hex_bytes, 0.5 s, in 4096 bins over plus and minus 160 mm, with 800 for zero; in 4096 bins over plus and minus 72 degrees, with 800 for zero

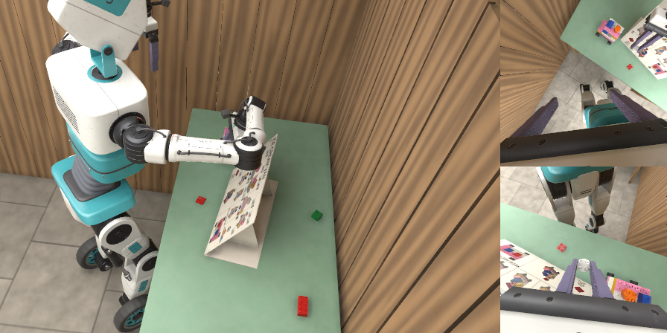R 24 1280 1225, -41 91 -6, -12 1 99, 30. L -265 986 1387, 0 100 0, 61 0 -79, 128. Base. Camera 2182, 8 74 67, 99 -11 0

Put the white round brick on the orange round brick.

628D7C62579B7F98D2FF0800800800800800800000800800800
